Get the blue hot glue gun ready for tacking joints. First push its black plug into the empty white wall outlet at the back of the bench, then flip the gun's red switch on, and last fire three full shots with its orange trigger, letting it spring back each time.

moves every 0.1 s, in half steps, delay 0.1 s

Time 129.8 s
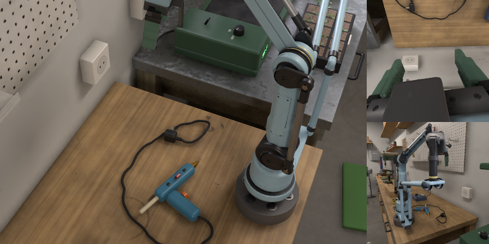C550 R489688472485599500478496403094

hold
R500508500501496498500
R502520501502490494493
R504546501506480489500
R506570502508470483485
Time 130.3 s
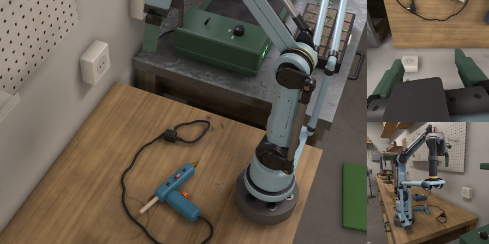C550 R489690473487599500481498402094

R506598502513458477500
R509618505515448471484
R509632505518440468500
R511638506518438465493
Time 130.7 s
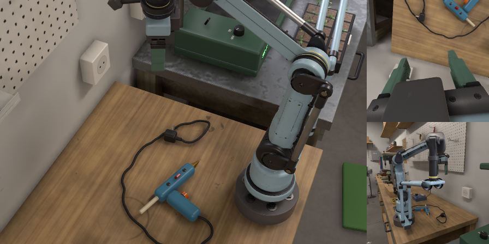C550 R491709473501600507510507401071

R509638508518438465500
R511636506519438467500
R511636506518438468500
R511634506520438469500
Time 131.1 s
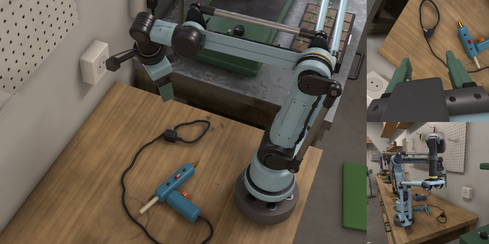C550 R493735474516596523550512414064

R511634506517438470500
R510630503518438471497
R510622503517442473500
R509608502514448476497
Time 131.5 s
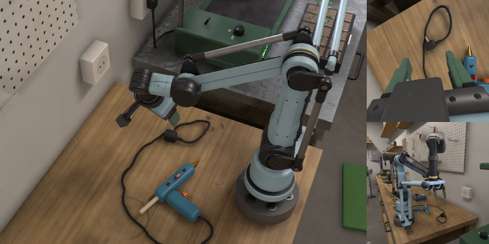C550 R494760475522588542581507442064

R506586502511460480500
R504562501507472488500
R503536500505484494500
R503514500503492497500
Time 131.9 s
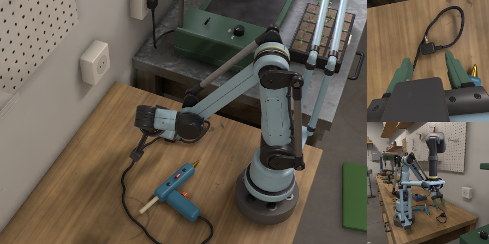C550 R496775476520582553593501464061

R501504498
hold
hold
R502506504
R502514510
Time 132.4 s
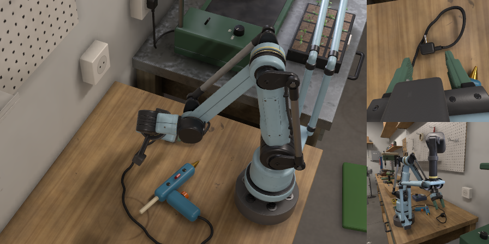C550 R496776476519582554594500466061

R505528517499498502500
R505536522
R507538523500496500500
R506534521498498499500
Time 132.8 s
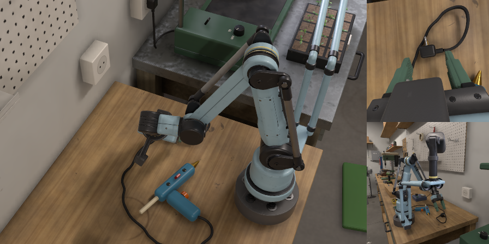C550 R497780478518582554594500467061

R506524515
R504516511
hold
hold
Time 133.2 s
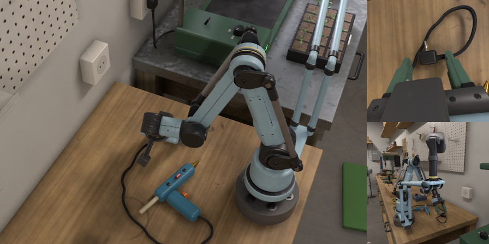C550 R498785482518582554595500468061

hold
R500500500500500500460
R500500500500500500460
R500500500500500500460
hold
R500500500500500500460
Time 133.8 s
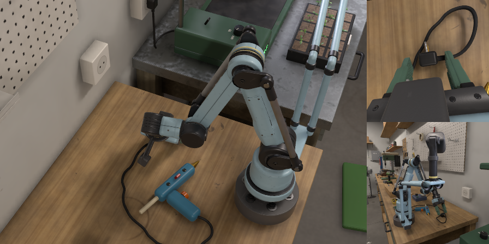C550 R498785482518582554595500468053

R500500500500500500462
hold
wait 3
R500492500
R500482500
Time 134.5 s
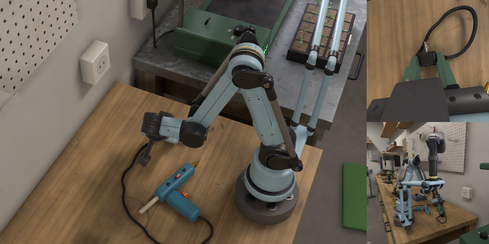C550 R498785482518582554595500468033

R495466503495496503500
R487454507488492508500
R476444514478486518500
R468442520470480525500
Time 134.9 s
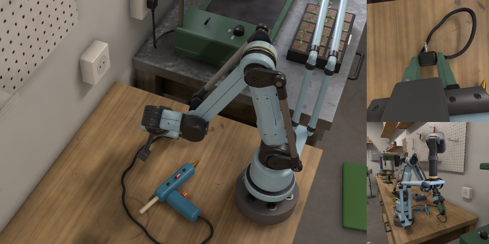C550 R497780482516584551595501470033

R461444525462474531500
R457448527461472535500
R456454526461472538500
R457458524465472541500
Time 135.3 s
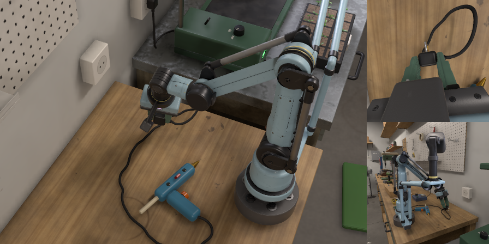C550 R491771486497594534598510481033

R457464524465472544500
R460468524468472546500
R460470524471472549500
R462472521474472551500
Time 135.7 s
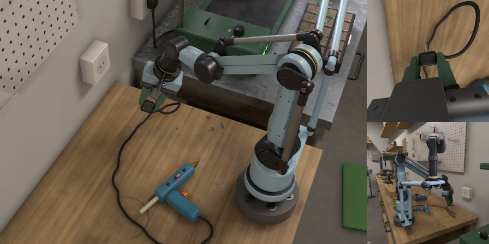C550 R482763491464593505593536494033

R465474521477472554500
R466474519479474555500
R468474520480474556500
R469474519482474557500
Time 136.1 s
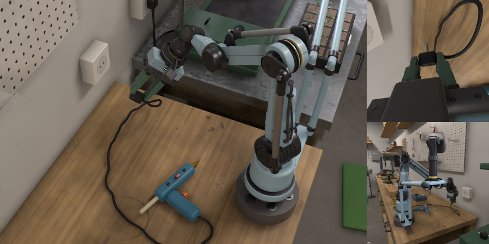C550 R476758495436575483576565501033

R471474520485476557500
R472472519486476558500
R474472520488478560500
R475472521489478561500
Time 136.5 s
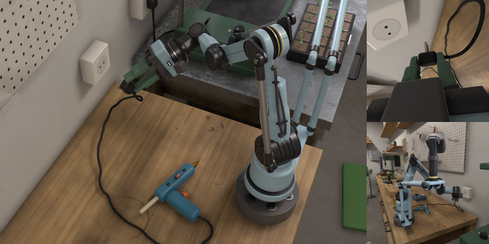C550 R470753499418545465547588503033

R475474521489480558500
R479478519493482551500
R484484513494488539500
R490488510497492526500
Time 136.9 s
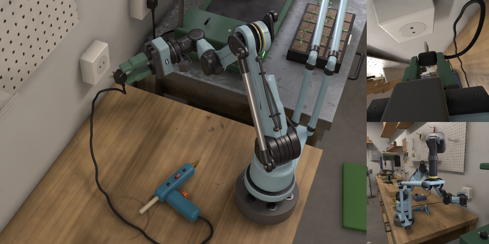C550 R466749503413515453516599502033

R495494503497496513500
hold
hold
hold
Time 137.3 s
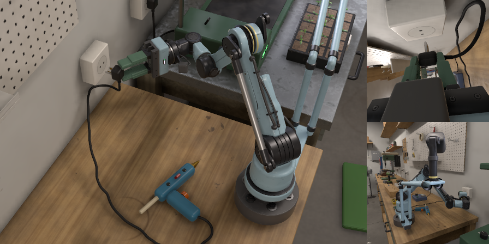C550 R465747504414500449500600500033

R494498508
R489496514
R485494519
R483494517
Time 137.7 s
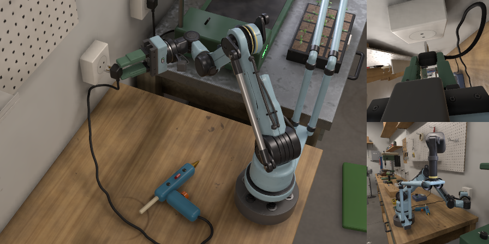C550 R463747506414500449500600500033

R482496513
R481500511
R484500507
R487500507
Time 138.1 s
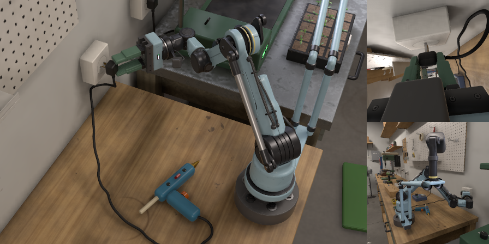C550 R460746508414500448500600500033

hold
hold
hold
R488500506
R481500508502504501500
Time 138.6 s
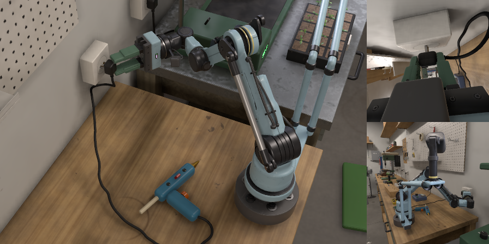C550 R460746508415500448500600500033

R476500511502506501500
R476500511
R473500511500508500500
R472500513500510500500
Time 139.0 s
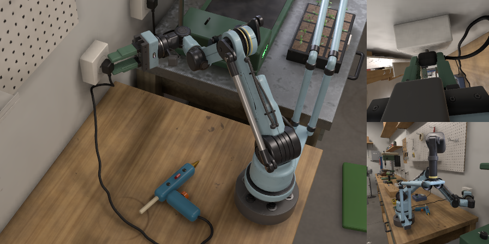C550 R458746509415500447500600500033

R474500510
hold
R477498510
hold
hold
R488500506500506500500
R499500502500502500500
R502500501500500500500
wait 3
R503500500500500500519
hold
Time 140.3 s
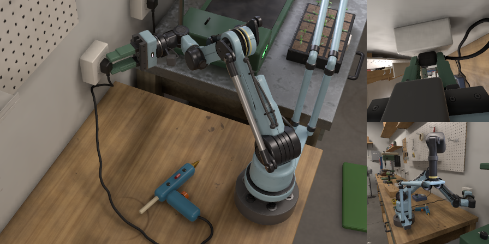C550 R457746510415500447500600500033

hold
hold
R500500500
hold
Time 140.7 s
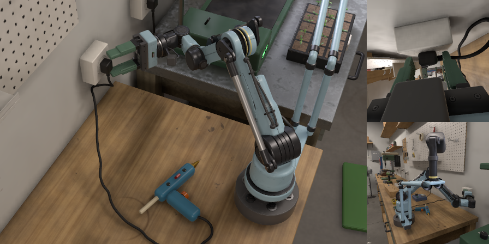C550 R457746510415500447500600500052

R503500503
R509500505
R525498507
R543494507
R559494497506496499500
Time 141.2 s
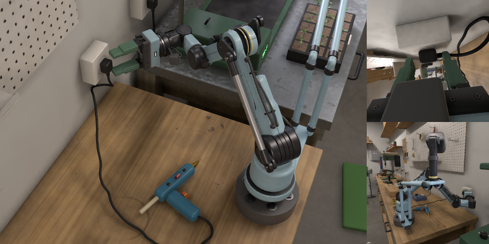C550 R460746511415500447500600500052

R569498478514492501500
R565506452529484503500
R556518424546474504500
R547530404559466504500
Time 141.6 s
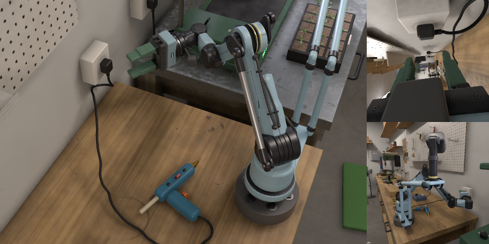C550 R472746505418505442498599512052

R544538392566460504500
R541544389567456506500
R542546390569452507500
R545548393566448507500
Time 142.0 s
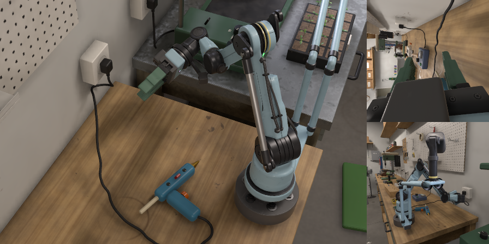C550 R480753486434530431487586549052

R550548397563446507500
R555552400559442507500
R559554404556438507500
R560554413549438506500
